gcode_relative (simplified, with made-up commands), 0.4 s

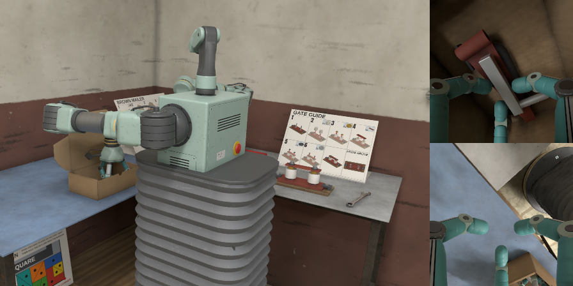R 339 -347 149, 0 0 -100, -34 94 0, 37, tips 0 -27 133, 23 13 133, -23 13 133. L 448 -32 21, 0 0 -100, 100 0 0, 29, tips 0 24 133, 18 -11 132, -19 -12 132. Base. Camera -613 1065 590, 47 -85 -25, -87 -50 6

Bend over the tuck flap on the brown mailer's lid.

T1 G91 G1 X0.0 Y0.0 Z0.0 A0.0 B0.0 C0.0 S37.7
T2 G91 G1 X0.3 Y-0.4 Z14.6 A0.0 B0.0 C0.0 S29.1
